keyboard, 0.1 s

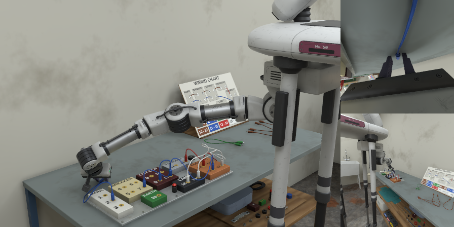R -294 756 1546, 8 70 71, -100 1 10, 28. Base. Camera 772, -1 30 95, 100 2 0

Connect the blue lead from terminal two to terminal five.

> r3 s1
